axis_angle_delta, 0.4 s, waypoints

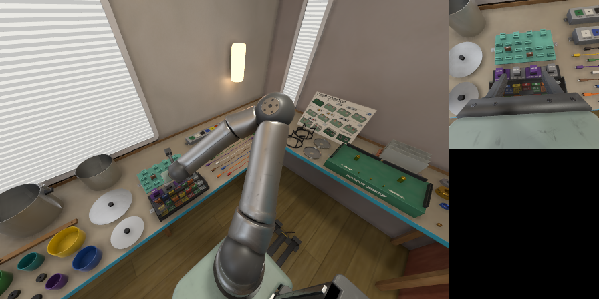R 506 -2 190, 67 0 -74, 0 -100 0, 73. Base. Camera -4 97 772, 56 -47 -68, -65 -76 0

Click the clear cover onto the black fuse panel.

done
